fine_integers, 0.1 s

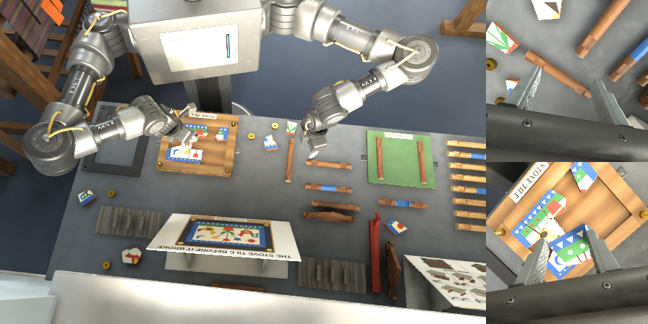R 276 -93 151, -21 26 -94, 74 67 2, 51. L 377 315 122, 0 0 -100, 99 12 0, 67. Base. Camera 788 3 1179, -34 7 -94, 17 99 1
27568,-9286,15121,-11381,-25856,-2222,5115,37660,31512,12212,20864,23457,-22,6666,0,0,0

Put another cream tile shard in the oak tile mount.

24615,-5066,13911,-8275,-26388,-2849,4131,37654,31461,12220,20867,23458,-22,6666,-6,0,-2
